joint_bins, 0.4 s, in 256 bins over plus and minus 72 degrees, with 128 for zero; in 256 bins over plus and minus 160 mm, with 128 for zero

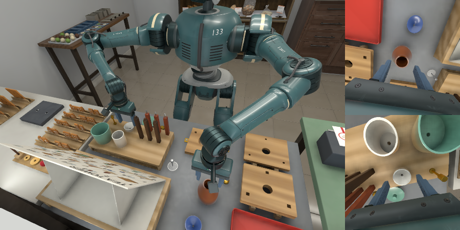R joints 91 70 -111 120 -99 73 53, 369 -302 813, 0 0 -100, -3 -100 0, 72. L joints 95 21 -110 68 -78 74 41, 567 132 850, 0 0 -100, -5 -100 0, 61. Torso joints 341. Base. Camera 851 144 1418, -66 -28 -69, -32 94 -7

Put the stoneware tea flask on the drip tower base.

128 128 128 128 128 128 127 167 127 128 128 127 128 128 131 141 128 128 128 128
